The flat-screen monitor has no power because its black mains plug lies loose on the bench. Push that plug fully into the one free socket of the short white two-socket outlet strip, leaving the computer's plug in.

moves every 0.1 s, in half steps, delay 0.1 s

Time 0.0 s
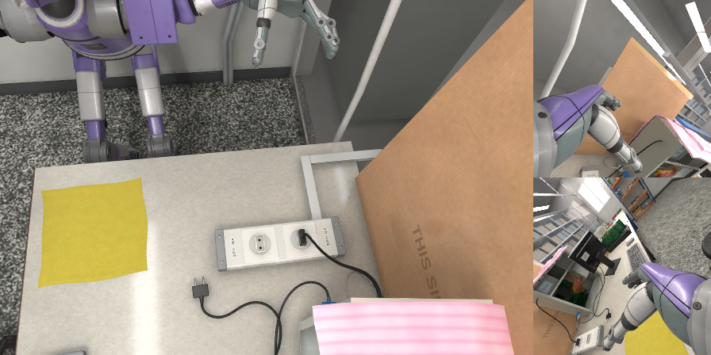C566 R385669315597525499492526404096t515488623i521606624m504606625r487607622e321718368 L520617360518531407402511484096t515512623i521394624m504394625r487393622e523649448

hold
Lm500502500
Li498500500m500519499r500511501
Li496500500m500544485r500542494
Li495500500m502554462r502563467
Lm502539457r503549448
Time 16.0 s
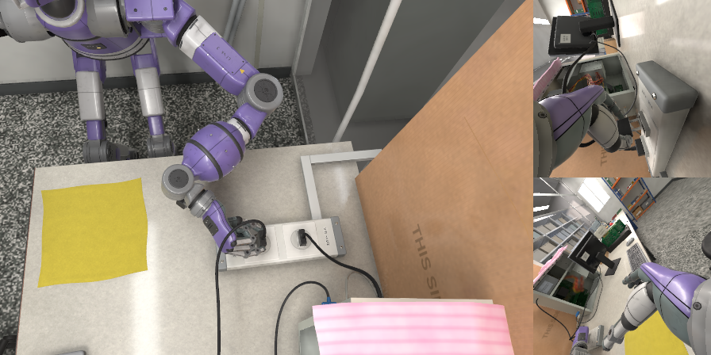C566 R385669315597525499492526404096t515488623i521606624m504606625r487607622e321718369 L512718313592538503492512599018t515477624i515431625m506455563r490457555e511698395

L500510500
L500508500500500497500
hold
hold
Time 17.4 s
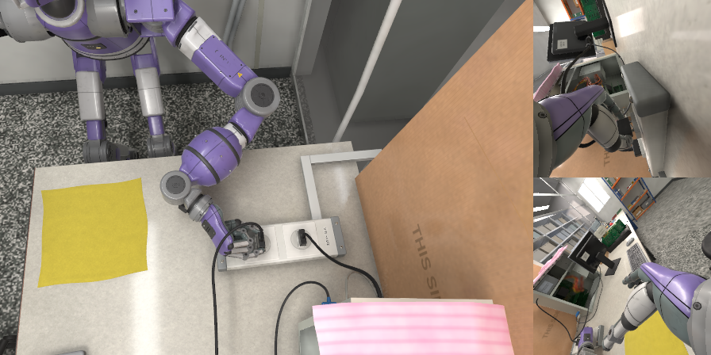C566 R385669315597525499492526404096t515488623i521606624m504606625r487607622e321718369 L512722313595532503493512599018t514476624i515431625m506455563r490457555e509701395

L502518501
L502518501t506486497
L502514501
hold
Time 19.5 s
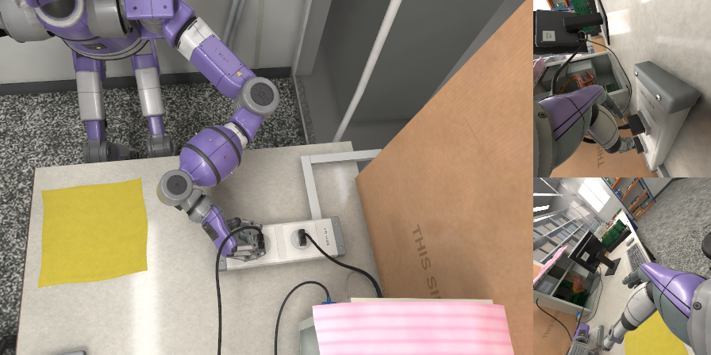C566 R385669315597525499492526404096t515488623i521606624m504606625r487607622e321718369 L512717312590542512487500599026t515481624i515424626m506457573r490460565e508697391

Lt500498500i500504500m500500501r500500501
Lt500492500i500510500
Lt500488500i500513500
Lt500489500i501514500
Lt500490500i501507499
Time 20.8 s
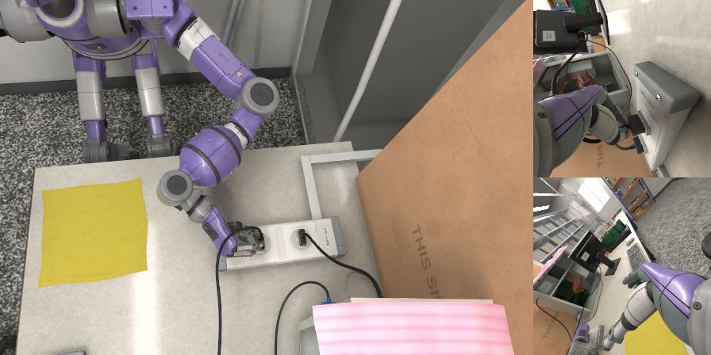C566 R385669315597525499492526404096t515488623i521606624m504606625r487607622e321718369 L512717312590542512487500599000t516463624i516444625m506456572r490460563e508697391

Lt500498499i500502499m500500497r500500497
Li500503499m500500497r500499498
Lt499501500i499500500
Lt500497500i500503500m500500501r500499501
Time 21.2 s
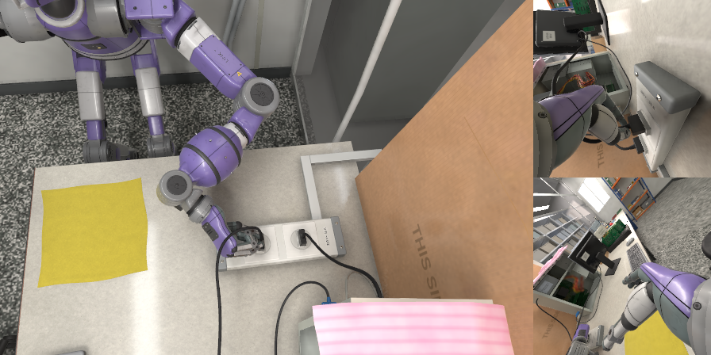C566 R385669315597525499492526404096t515488623i521606624m504606625r487607622e321718369 L512717312590542512487500599000t516464624i516444625m506456568r490459560e508697391

Lm500500501
Li501504499
L500502500t500496499i501505499
L502506501
L502510501t500497499i501504499
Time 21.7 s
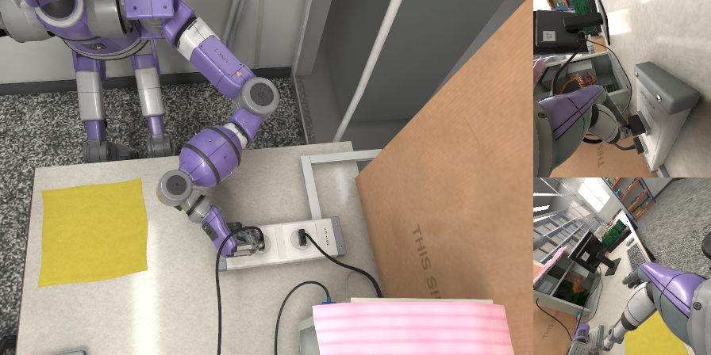C566 R385669315597525499492526404096t515488623i521606624m504606625r487607622e321718369 L511717312590542512487500599000t515463624i516444626m506456569r490459561e508697391

L502516501502500501500i500503499r500500501
L499520502t501499500i500502499m500500502r500501502
L499524502m500500503r500501502
L500526503r500501502
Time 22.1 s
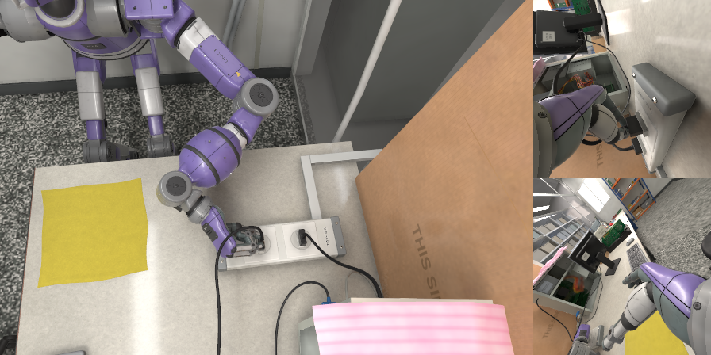C566 R384669315597525499492526404096t515488623i521606624m504606625r487607622e321718369 L511719312590542512487501599000t513463624i516443626m506456570r490459562e508698391

L499532502m500500502r500500502
L499538502
L497542503
L497542503
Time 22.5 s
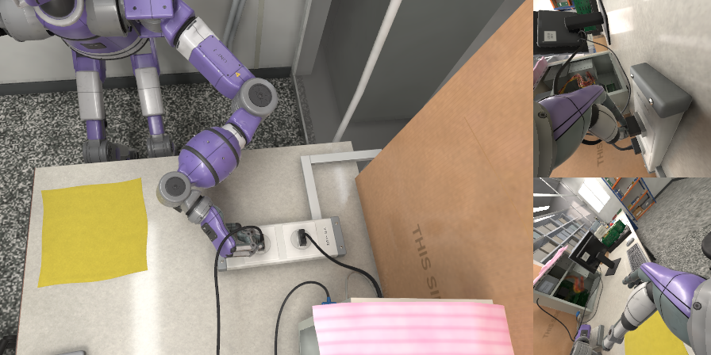C566 R384669315597525499492526404096t515488623i521606624m504606625r487607622e321718369 L511720313591541511486503599000t513462624i516442626m506456573r490460564e508699391

L499542502
hold
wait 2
L500534500
L500530500
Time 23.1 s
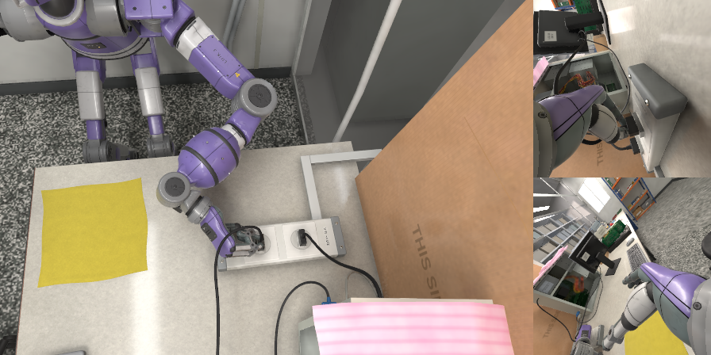C566 R384669315597525499492526404096t515488623i521606624m504606625r487607622e321718369 L511720313591540511486504599000t513462624i516442626m506456573r490459564e508699391

L501520498
L501512498
L503502500
L503494500
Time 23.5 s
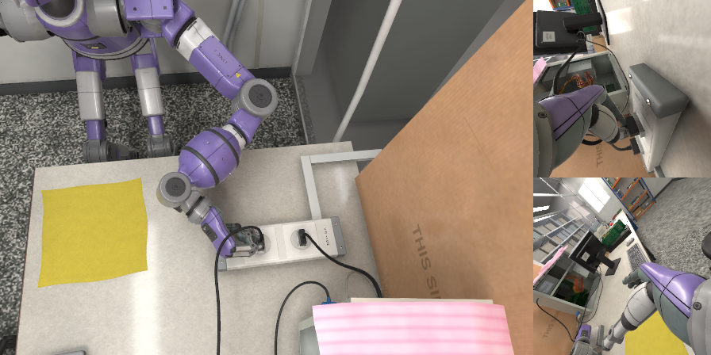C566 R385669315597525499492526404096t515488623i521606624m504606625r487607622e321718369 L511720312590541512486502599000t514463624i516442626m506456573r490459564e508699391

L504490498
L504488498
hold
hold
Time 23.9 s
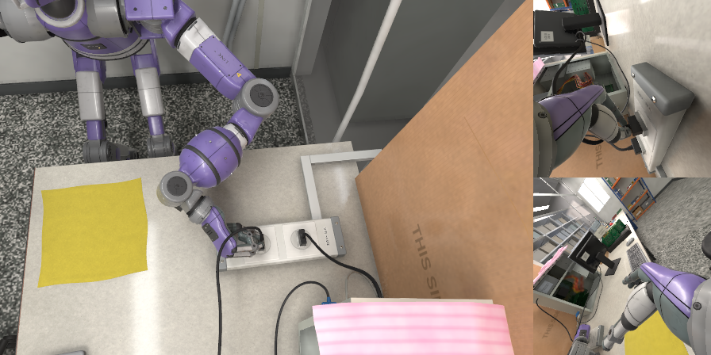C566 R385669315597525499492526404096t515488623i521606624m504606625r487607622e321718368 L512719312590542512487500599000t517464625i516444625m506456573r490459564e508698391

hold
Lt497500500i500499500
Lt497508500i499491501m500500501r500500501
L500498500t497517500i499482500
Lt499518500i499481500m500500501r500500501
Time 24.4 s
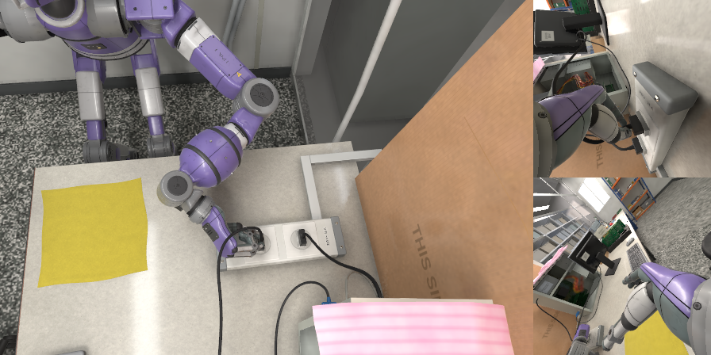C566 R385669315597525499492526404096t515488623i521606624m504606625r487607622e321718369 L512718312590542512487500599001t516466625i516442626m506456573r490460565e508698391

Lm500500501
hold
hold
Li500499500
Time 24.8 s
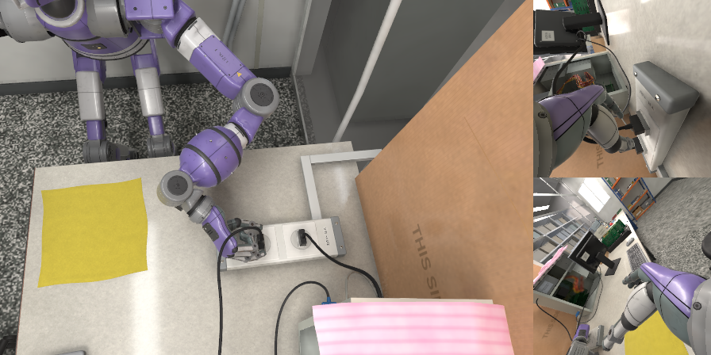C566 R385669315597525499492526404096t515488623i521606624m504606625r487607622e321718369 L512718312590542512487500599029t515483625i515423626m506456574r490460566e508698391

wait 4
L497500500
L493498499
L486498498
L478496498
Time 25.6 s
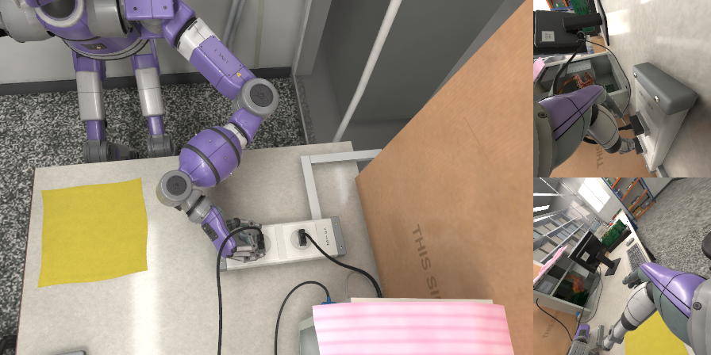C566 R385669315597525499492526404096t515488623i521606624m504606625r487607622e321718369 L511718312590542512487500599029t515484625i515422626m506456574r490460566e508698391

L469494500500504500500e492496488
L456492505500508500500e496494492
L446488512500516500500
L441488518500522500500
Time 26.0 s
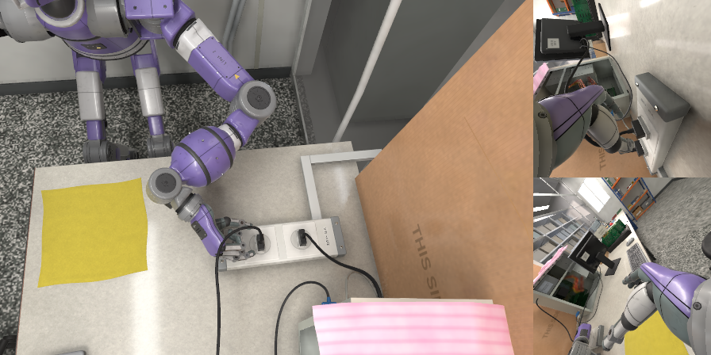C566 R385669315597525499492526404096t515488623i521606624m504606625r487607622e321718369 L504717312590542509490500599029t515484625i515422626m506456574r490460566e506697389

L437484526500526500500
L434478529500530500500
L440472528500530500500
L447470526500528500500
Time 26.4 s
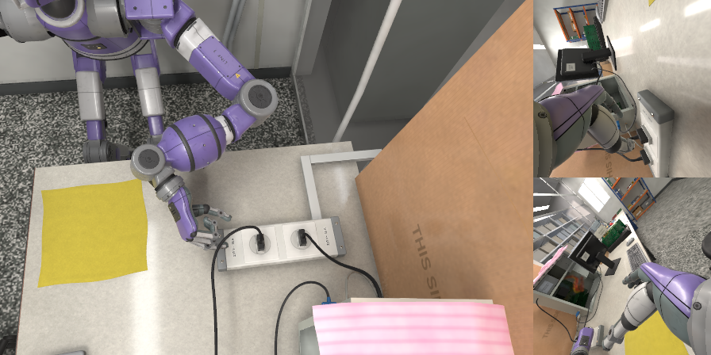C566 R385669315597525499492526404096t515488623i521606624m504606625r487607622e321718368 L490713317590542491510500600029t515484625i515422626m506456574r490460566e508698391

L458474520500522500500
L471482513500516500500
L485488506
L495494503502502501500
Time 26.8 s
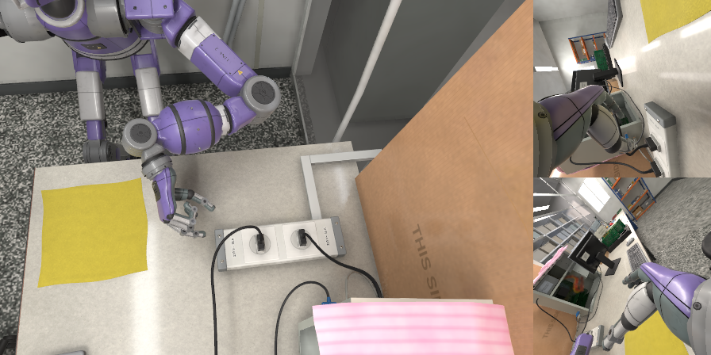C566 R385669315597525499492526404096t515488623i521606624m504606625r487607622e321718369 L481708321587542475527500596029t515484625i515422626m506456574r490460566e509696392

hold
hold
hold
hold
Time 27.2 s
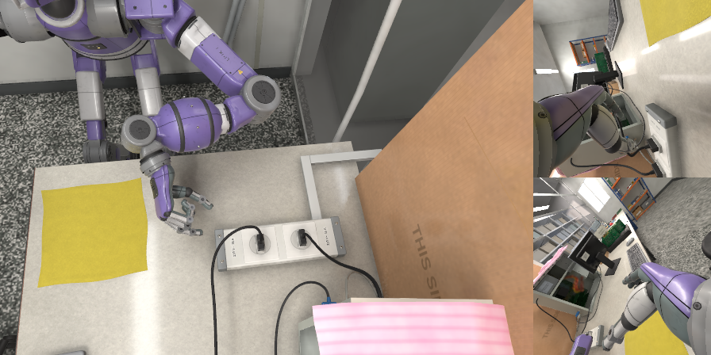C566 R385669315597525499492526404096t515488623i521606624m504606625r487607622e321718369 L480707321587543475528500596029t515484625i515422626m506456574r490460566e509696392

hold
hold
hold
hold
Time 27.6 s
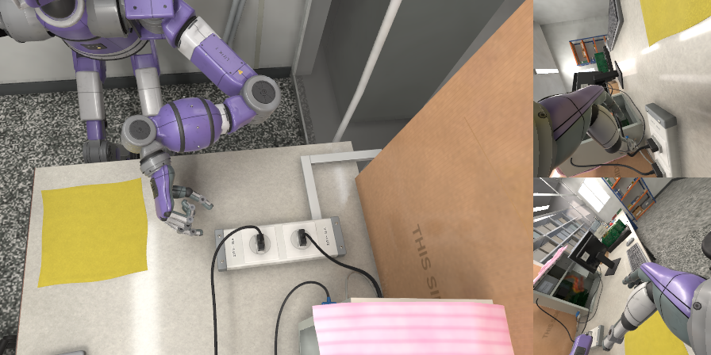C566 R385669315597525499492526404096t515488623i521606624m504606625r487607622e321718369 L480707321587543475528500596029t515484625i515422626m506456574r490460566e509696392

hold
hold
hold
hold
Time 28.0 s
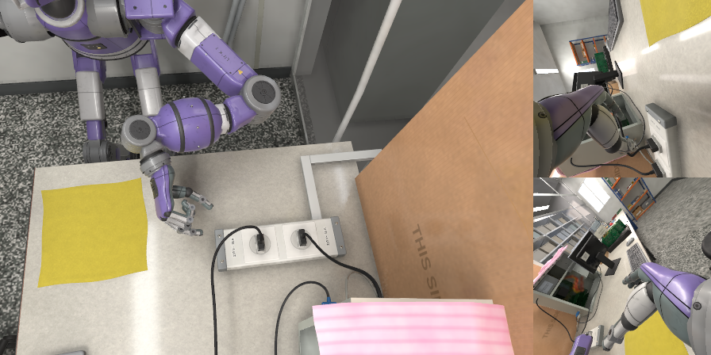C566 R385669315597525499492526404096t515488623i521606624m504606625r487607622e321718369 L480707321587543475528500596029t515484625i515422626m506456574r490460566e509696392

done
